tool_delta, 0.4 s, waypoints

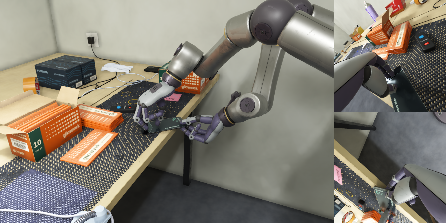R 56 469 827, -94 3 35, 6 99 8, 0, tips 17 44 136, 23 57 138, 6 56 138, -11 28 71. L -53 445 798, 1 100 0, 94 -1 35, 24, tips 16 -32 137, 24 -70 137, 6 -75 138, -11 -31 89. Camera 469, 0 45 89, 100 0 0

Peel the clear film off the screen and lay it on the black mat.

R500500500500500500500t502534483i498477488m500485491r500500500 L502490502500500500487t500494500i500504500m500509499r500500500
